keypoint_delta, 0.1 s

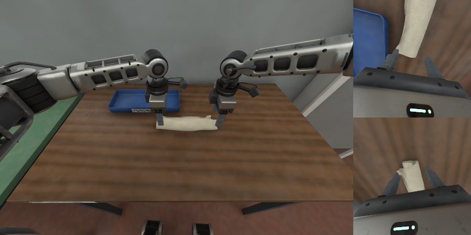R 158 381 344, 0 100 -1, -2 -1 -100, 68. L -59 379 347, 0 100 -1, -1 -1 -100, 68. Base. Head 3 49. Camera 1309, 0 75 66, 100 0 0

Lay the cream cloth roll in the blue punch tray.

R502508500 L499509500 B500500500
